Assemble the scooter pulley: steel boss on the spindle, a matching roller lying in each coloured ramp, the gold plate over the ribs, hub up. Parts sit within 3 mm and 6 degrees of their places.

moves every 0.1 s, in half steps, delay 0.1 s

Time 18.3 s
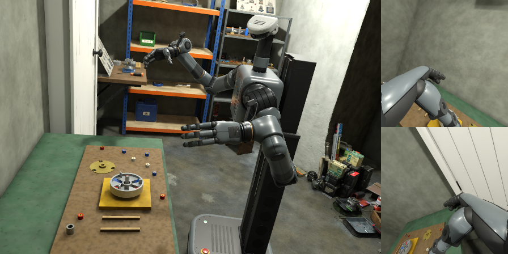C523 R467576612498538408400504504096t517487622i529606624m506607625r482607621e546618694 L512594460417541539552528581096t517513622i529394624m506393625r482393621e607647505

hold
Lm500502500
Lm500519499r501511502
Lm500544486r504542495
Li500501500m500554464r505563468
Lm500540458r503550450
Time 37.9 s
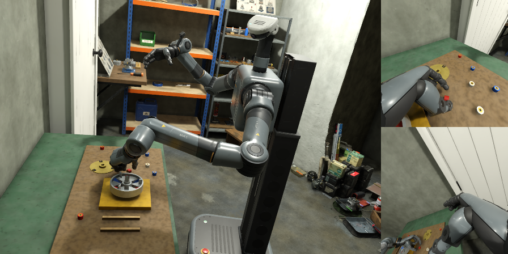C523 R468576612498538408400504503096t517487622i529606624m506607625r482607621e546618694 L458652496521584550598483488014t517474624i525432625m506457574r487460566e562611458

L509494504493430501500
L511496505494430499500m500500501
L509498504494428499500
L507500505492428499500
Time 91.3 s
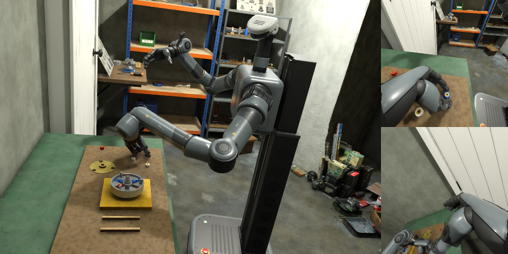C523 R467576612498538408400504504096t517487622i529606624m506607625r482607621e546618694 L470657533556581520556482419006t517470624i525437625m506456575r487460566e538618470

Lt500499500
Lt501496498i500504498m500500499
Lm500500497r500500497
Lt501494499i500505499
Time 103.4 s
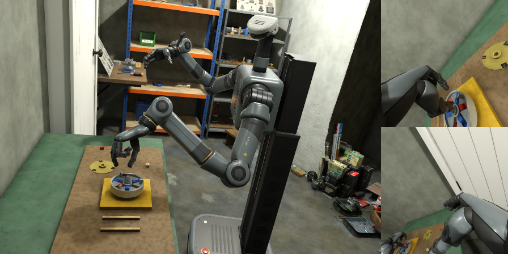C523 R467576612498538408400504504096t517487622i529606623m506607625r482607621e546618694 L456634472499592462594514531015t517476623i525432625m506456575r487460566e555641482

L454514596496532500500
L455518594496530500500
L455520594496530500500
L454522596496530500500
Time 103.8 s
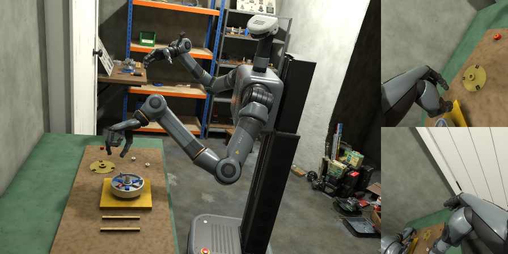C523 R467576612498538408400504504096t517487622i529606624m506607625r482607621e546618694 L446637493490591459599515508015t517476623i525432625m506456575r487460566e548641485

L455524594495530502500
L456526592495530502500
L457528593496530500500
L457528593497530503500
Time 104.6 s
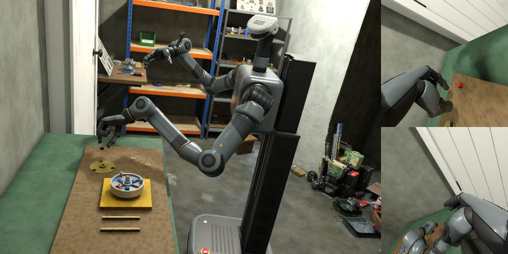C523 R467576612498538408400504504096t517487622i529606624m506607625r482607621e546618694 L426648532470587461592515463015t517476623i525432625m506456575r487460566e534640496

L489514526
L495508511
L498502504
L498502499
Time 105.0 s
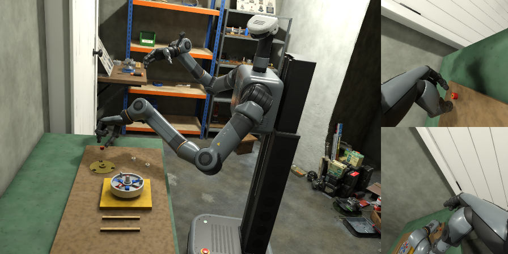C523 R467576612498538408400504504096t517487622i529606624m506607625r482607621e546618694 L424651537468587462590515460015t517476623i525432625m506456575r487460566e532640499

hold
L500500500
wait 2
L500504500
L498510499
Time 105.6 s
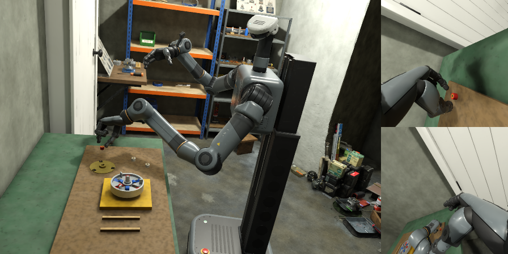C523 R467576612498538408400504504096t517487622i529606624m506607625r482607621e546618694 L423651537468587462590515460015t517476623i525432625m506456575r487460566e532640499

L498514499e501498492
L500516500t500497500i500504499e503500493
L500514500t500495500i499506499
L500512500
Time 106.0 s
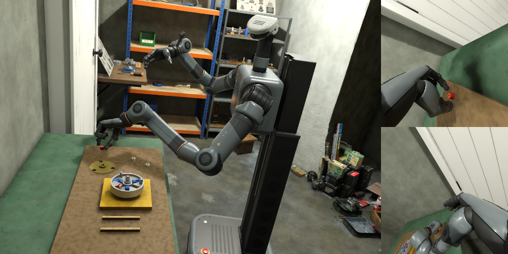C523 R467576612498538408400504504096t517487622i529606624m506607625r482607621e546618694 L423655537468587462590515460013t517474623i525434625m506456575r487460566e532640499

L500508500t500496500i500504500
L500506500t500497500i500503500
Lt500496500i500503500
Lt501496500i500504500
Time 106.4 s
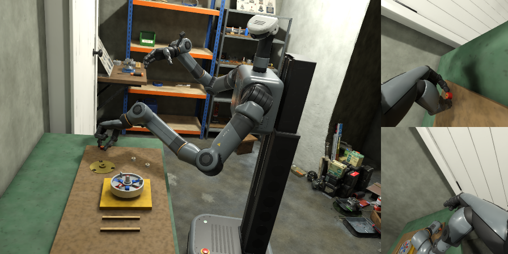C523 R468576612498538408400504504096t517487622i529606624m506607625r482607621e546618694 L423656537468587462590516460006t516470623i525439624m506456575r487460566e533641499

Lt501495500
Lt501497499i500502499m500500499
Lt502495498i500503498m500500497r500500497
L502496496501500498500
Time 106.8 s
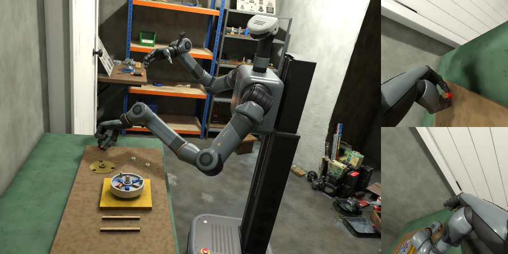C523 R468576612498538408400504504096t517487622i529606624m506607625r482607621e546618694 L423656537468587462590515460004t516468624i525440625m506456574r487460566e533641499

L507486490506500496500t502494499i500506499m500500497r500500497
L519482471521498483500t501496499i500505499m500500497r500500497
L536484452537494470500t500497500m500500497
L552488435547492462500r500499498
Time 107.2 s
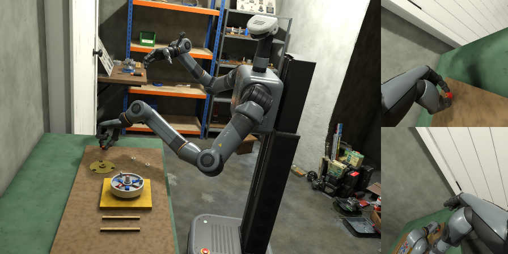C523 R467576612498538408400504504096t517487622i529606624m506607625r482607621e546618694 L426654533477593471592511462003t517468623i525440625m506456570r487460562e533640497

L561494426552492460500
L565500421555492459500t501495499
L567504420555492459500
L567508420554492460500t501494499
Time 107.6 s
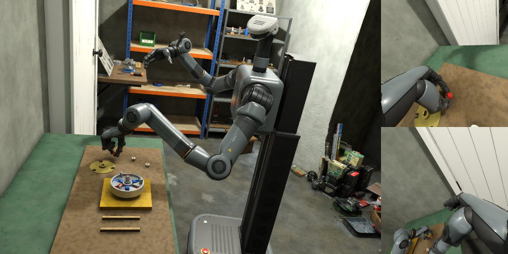C523 R467576612498538408400504504096t517487622i529606624m506607625r482607621e546618694 L441653519506599510595497469003t516468624i525441624m506456569r487459561e540641491

L567514422554494462500i499505499m500500499
L554516436547494468500r500500499
L540516454535494474500
L525514474520498485500m500499499
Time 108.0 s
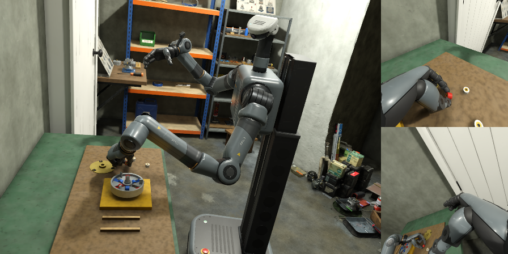C523 R467576612498538408400504504096t517487622i529606624m506607625r482607621e546618694 L455655505528585545594484470003t516468624i525440625m506456568r487459560e546642487

L513510486t502496499i500504499
L504506495r500500501
L503506499t501496499m500500501
hold
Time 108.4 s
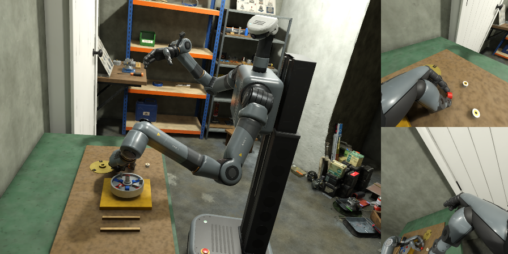C523 R467576612498538408400504504096t517487622i529606624m506607625r482607621e546618694 L457657503532581550594482469003t517468624i525440625m506455567r487459560e548642487

hold
Lt500498499i500502499
Lt501500500i500500501m500500499
Lt500501500i500499500
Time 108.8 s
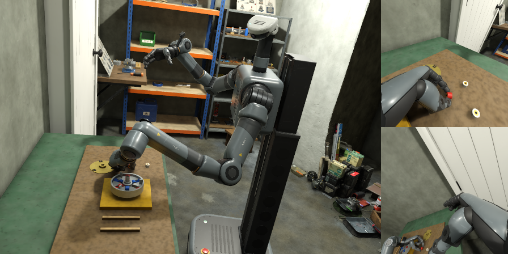C523 R467576612498538408400504504096t517487622i529606624m506607625r482607621e546618694 L457657503532581550594482469004t516468624i525440625m506456568r487459561e548642487

Lt500502500i500498500
Lt500502500i500497500
Lt500503500i500496500
Lt501504500i501493500m500500503r500501502
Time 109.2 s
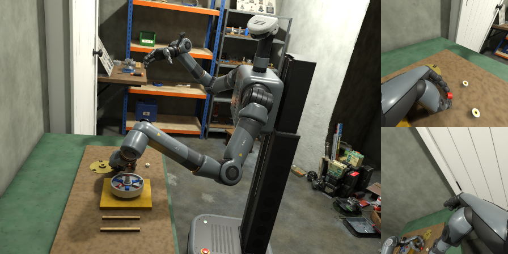C523 R468576612498538408400504504096t517487622i529606624m506607625r482607621e546618694 L457657503532581550594482469006t516471624i525439625m506456567r487459561e548642487

Lt501502500i501492500m500501505r500501504
Lt500501500m500500505r500501504
Li501493501m500500504r500500503
L498498499497502501500t500501500i501492501m500500503r500500502
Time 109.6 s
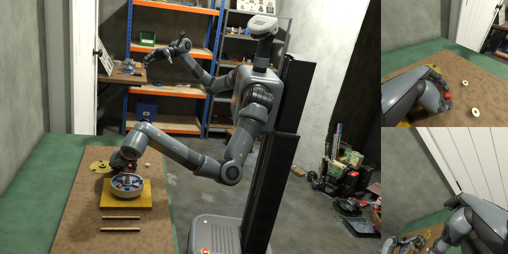C523 R468576612498538408400504504096t517487622i529606624m506607625r482607621e546618694 L458657503532581550594482469011t517473624i525436624m506456572r487460565e548642487

L497490501495508502500
L498484506487522510500r500500501
L499482508476542520500i500502501
L500482509472554529500i500504500
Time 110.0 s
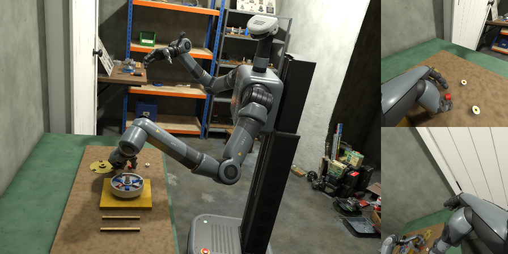C523 R467576612498538408400504504096t517487622i529606624m506607625r482607621e546618694 L457655503533586540590485459015t517474624i526428625m506456575r487460566e546641486

L500484509473558532500
L501488507477558533500
L504490506481560538500i500501500
L507492505487560540500
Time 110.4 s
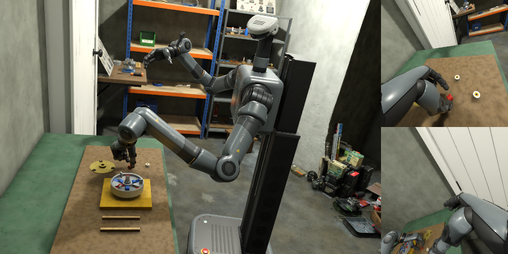C523 R467576612498538408400504504096t517487622i529606624m506607625r482607621e546618694 L457652504520598509567493426013t517474624i525432625m506456575r487460566e544637482

L507492505491558542500
L507494503495558541500e516506498
L508496501499558541500
L507498499504558541500
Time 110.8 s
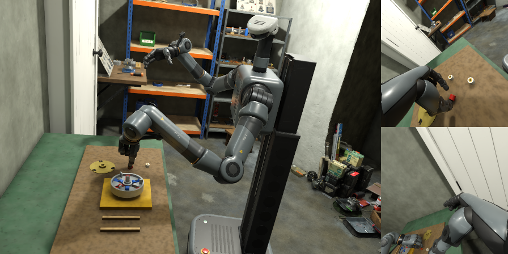C523 R467576612498538408400504504096t517487622i529606624m506607625r482607621e546618694 L458651504490600501529503404013t517474624i525433625m506456575r487460566e547637480

L506500496508560541500
L507502494513554536500
L504504495514544528500
L502504496511532520500
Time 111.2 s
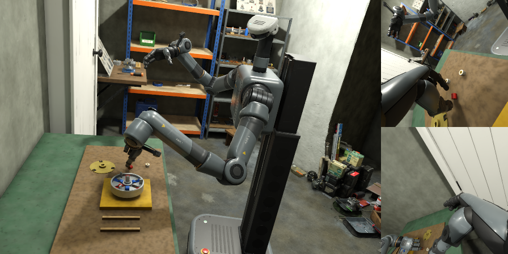C523 R467576612498538408400504504096t517487622i529606624m506607625r482607621e546618694 L458651504465592517486512402013t517474624i525433625m506456575r487460566e550638480

L501504498506520511500
L501504498502508505500
L500504500
L502502501500500500500
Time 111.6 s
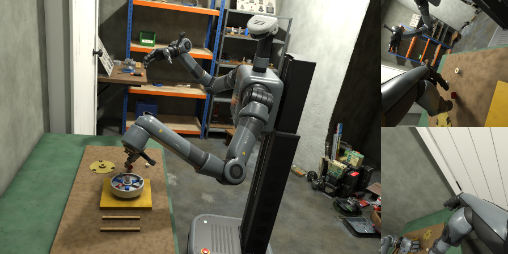C523 R467576612498538408400504504096t517487622i529606623m506607625r482607621e546618694 L458651504460588525472515405013t517474624i525433625m506456575r487460566e549638480

hold
L500500500
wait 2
L503506499500498500500
L505510498500496500500t500497500i500503500
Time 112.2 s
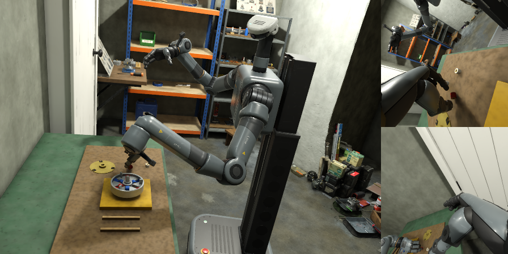C523 R467576612498538408400504504096t517487622i529606623m506607625r482607621e546618694 L458652504461588525472515405013t517474624i525433625m506456575r487460566e550638481

L505514498500496500500t500495500i500505500
L504514500t500495500i500505500
L503510499t500495500i500506500
L500506500t500495500i500506500
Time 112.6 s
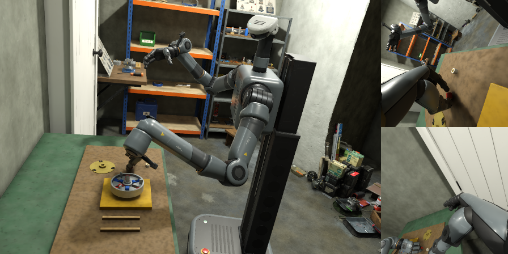C523 R467576612498538408400504504096t517487622i529606624m506607625r482607621e546618694 L459655504460588525474515405006t517469624i525438625m506456575r487460566e552639481

L500504500t500495500i500506500
Lt500499500i500503500
Lt501496498i500505498m500500499r500500499
Lm500500497r500500497
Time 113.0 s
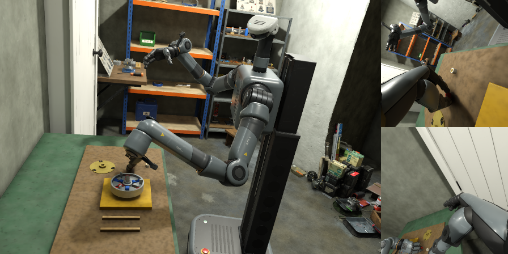C523 R468576612498538408400504504096t517487622i529606624m506607625r482607621e546618694 L459655504460588525474515405002t517467624i525441626m506456575r487460566e552639481

L500500500t501493498i500506498
L502490496498498499500m500500497r500500497
L502478490497498497500
L502460475493496486500e486464468
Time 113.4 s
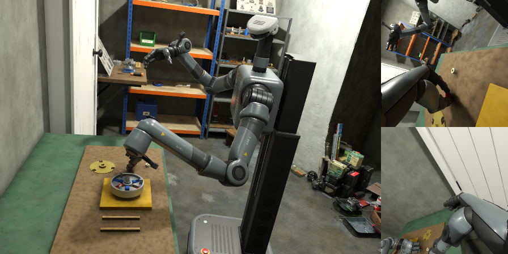C523 R467576612498538408400504504096t517487622i529606624m506607625r482607621e546618694 L459654503460589523475514404000t516466623i524442625m506456571r487460563e552639481

L503446458486494477500t501495499m500500498r500499499e480432441
L507436440481492468500e477402427
L510432426481492463500e476384431
L512432418482490462500e475376443
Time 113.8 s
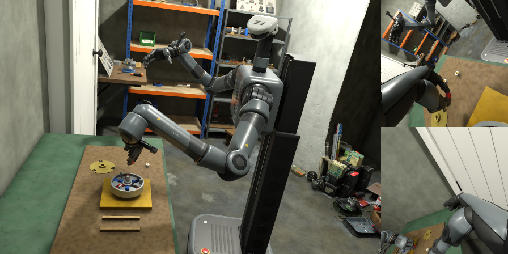C523 R467576612498538408400504504096t517487622i529606624m506607625r482607621e546618694 L461642492478597512482508402001t516466624i524442625m506456569r487459562e548626470

L511438415480490461500e471380461
L511452409479490458500e462392481
L512470407482488457500e457412499
L512506418484490462500e459438508
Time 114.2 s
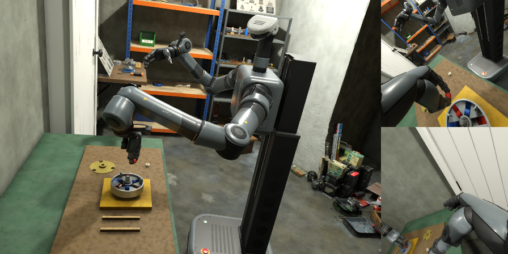C523 R467576612498538408400504504096t517487622i529606624m506607625r482607621e546618694 L465631472509600497490497400001t516466624i524442625m506456569r487459562e541600461

L510540437487494470500e461466514
L505550463492496483500e480490511
L501540487e496504505
L501524498e502504501
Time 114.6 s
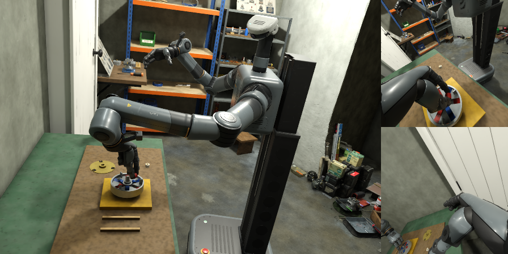C523 R467576612498538408400504504096t517487622i529606623m506607625r482607621e546618694 L467638460527596491495492400001t516466624i524442625m506456569r487459562e534591463

L502512501
L502506501
hold
hold
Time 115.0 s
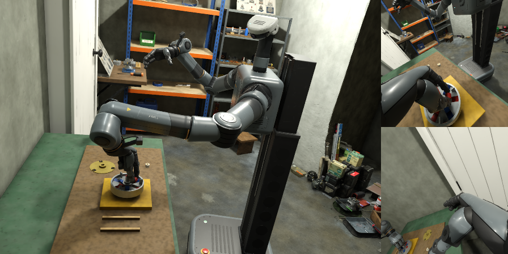C523 R467576612498538408400504504096t517487622i529606624m506607625r482607621e546618694 L468640460527596490494491401001t516466624i524442625m506456569r487459562e534592463

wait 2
L498504499500498500500
L498508499500494500500
L498512499500494500500
L499514497500494500500
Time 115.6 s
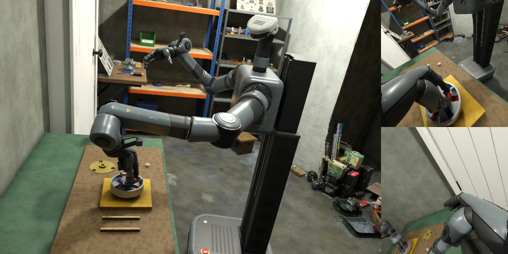C523 R467576612498538408400504504096t517487622i529606624m506607625r482607621e546618694 L468641460527596491496491400001t516466624i524442625m506456569r487459562e534592463

L500514500
L500510500
L500506500
L500504500
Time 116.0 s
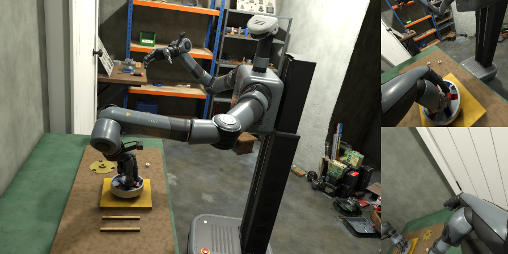C523 R467576612498538408400504504096t517487622i529606624m506607625r482607621e546618694 L467644460527596491499491400001t516466624i524442625m506456569r487459562e534593463

hold
Lt502494499i499506498
hold
hold
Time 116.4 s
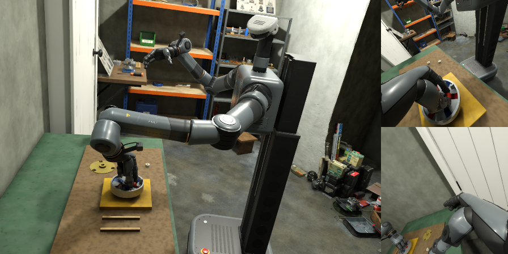C523 R467576612498538408400504504096t517487622i529606624m506607625r482607621e546618694 L467645460527596491499491400001t516466624i524442625m506456569r487459562e534594463

hold
Lt501497499i500503499
Lt499500500i500501500
Lt500501500i500499500
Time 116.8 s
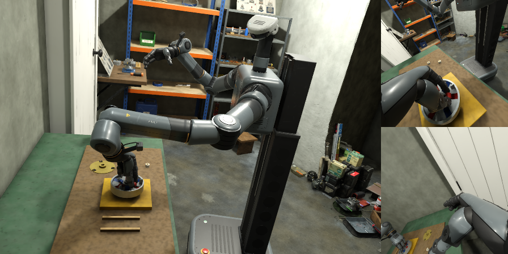C523 R467576612498538408400504504096t517487622i529606624m506607625r482607621e546618694 L467645460527596491499491400001t517466624i525441625m506456569r487459562e534594463

Lt500502500i500498500
Lt500502500i500498500
Lt500503500i500497500
Lt500503500i500496500m500500502r500500502
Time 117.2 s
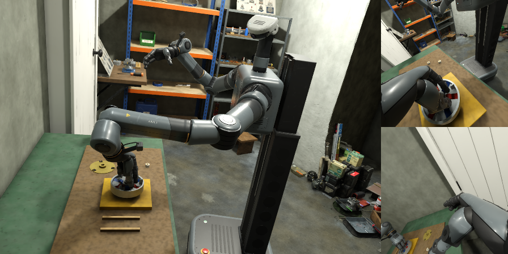C523 R467576612498538408400504504096t517487622i529606624m506607625r482607621e546618694 L467645460527596491499491400004t516469624i525440625m506456569r487459562e534594463

Lm500500504r500501503
Li500497500m500500505r500501504
hold
Lm500500502r500500502
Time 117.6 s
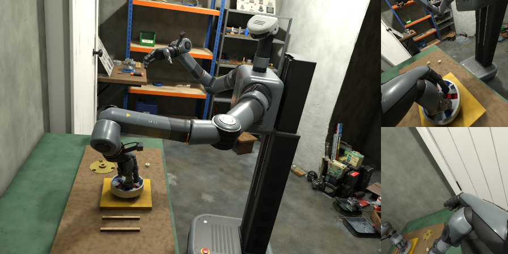C523 R467576612498538408400504504096t517487622i529606624m506607625r482607621e546618694 L467645460527596491499491400008t516471624i525437625m506456573r487460565e534594463

Li500498500
L499496502i500497500
L499486502
L495472507499500502500t501505500i501493500
L487456516500500504500
